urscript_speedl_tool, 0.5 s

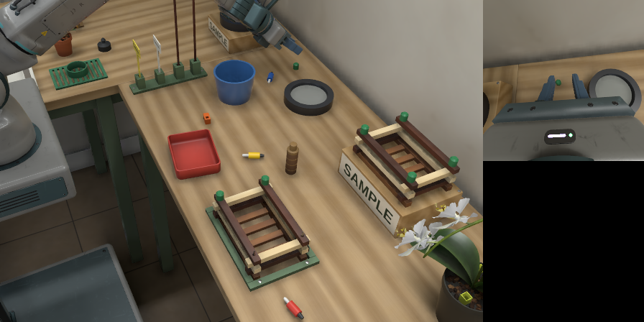R 146 739 1219, 68 67 28, 39 -1 -92, 34. Base. Camera 828, 1 69 72, 100 -1 0

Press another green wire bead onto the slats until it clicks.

speedl(in_tool([-0.007, -0.029, 0.043, 0.04, -0.01, -0.04]), a=5)
rq_move(176)
set_base([0.000, 0.000, 0.000])
